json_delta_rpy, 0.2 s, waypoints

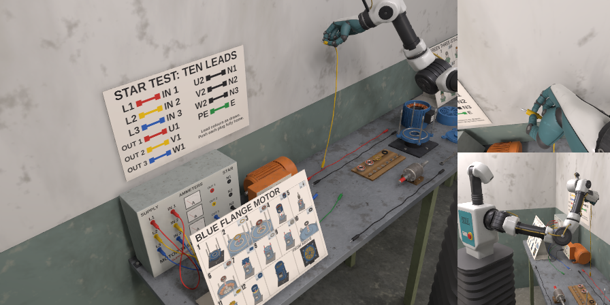R 545 -430 542, 61 35 -71, 55 -83 6, 0, tips 18 36 106, 19 55 109, 7 45 62, -10 43 55, -22 42 51. Base. Camera 474 1017 1004, 26 -81 -52, -96 -25 -9

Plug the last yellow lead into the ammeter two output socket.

{"arm": {"position": {"x": -31.1, "y": 34.0, "z": 27.2}, "rotation": {"roll": 0.5, "pitch": -1.6, "yaw": 0.8}, "thumb": {"thumb_x": 0.9, "thumb_y": 10.2, "thumb_z": -5.1}, "index": {"index_x": 2.0, "index_y": -10.5, "index_z": -7.1}, "middle": {"middle_x": 0.0, "middle_y": 0.0, "middle_z": 0.1}, "ring": {"ring_x": -0.4, "ring_y": -0.6, "ring_z": 0.1}, "little": {"little_x": 0.9, "little_y": -0.3, "little_z": -0.6}}, "base": {"forward": -0.1, "left": -0.1, "turn_left": 0.0}}
